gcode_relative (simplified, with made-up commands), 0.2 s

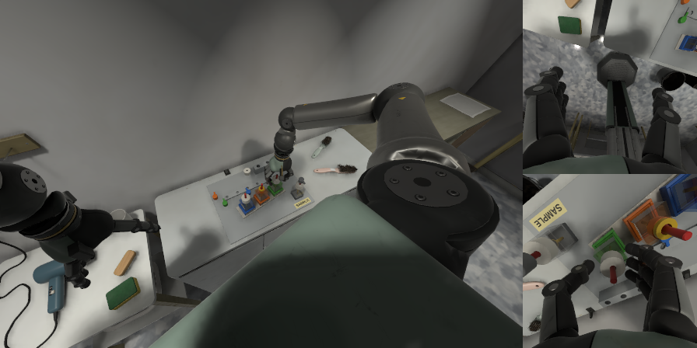R 442 -409 118, 1 5 -100, 59 81 5, 48, tips 0 -33 145, 23 30 147, 0 33 147, -23 31 147. L 391 124 381, 0 0 -100, 0 -100 0, 126, tips 0 76 145, 23 -74 147, 0 -74 147, -23 -74 147. Base. Head -39 53. Camera 112 -48 801, 46 -38 -80, -63 -78 0

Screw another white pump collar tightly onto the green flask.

T1 G91 G1 X1.7 Y-1.0 Z0.3 A0.1 B0.0 C24.3 S46.1
